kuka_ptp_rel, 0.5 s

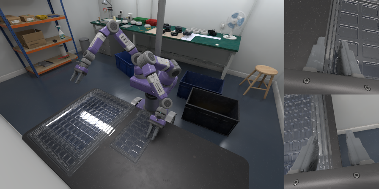R joints 51 16 26 110 69 4 74, 544 -400 159, 79 0 -61, 0 -100 0, 50. L joints -34 68 -74 117 139 54 59, 572 287 27, 79 0 -61, 0 -100 0, 26. Torso joints 65. Camera 985 479 742, -65 -40 -65, -54 84 1

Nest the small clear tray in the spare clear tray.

R: PTP_REL {A1 -0.13, A2 -0.01, A3 -0.14, A4 -0.02, A5 -0.08, A6 0.03, A7 0.10}
L: PTP_REL {A1 0.14, A2 0.51, A3 0.07, A4 -0.38, A5 0.27, A6 0.00, A7 0.26}
L: GRIP(23.2)
